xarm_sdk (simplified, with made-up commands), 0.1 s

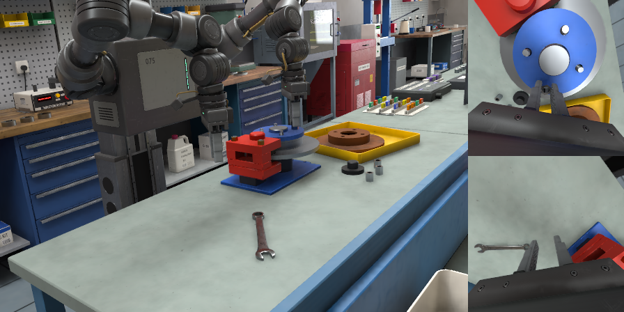R 460 -160 142, -1 0 -100, -79 61 0, 32. L 464 181 152, 0 0 -100, -75 66 0, 18. Base. Camera 1210 -950 459, -63 72 -29, 76 64 -7
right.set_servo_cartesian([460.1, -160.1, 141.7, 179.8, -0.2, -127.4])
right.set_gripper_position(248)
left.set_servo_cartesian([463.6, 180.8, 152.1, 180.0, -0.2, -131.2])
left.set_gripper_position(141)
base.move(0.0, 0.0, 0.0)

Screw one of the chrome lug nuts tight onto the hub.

right.set_servo_cartesian([459.9, -159.9, 141.8, 179.8, -0.2, -127.4])
left.set_servo_cartesian([463.9, 181.3, 151.9, 180.0, -0.2, -154.1])
left.set_gripper_position(79)
base.move(0.1, 0.0, 0.0)
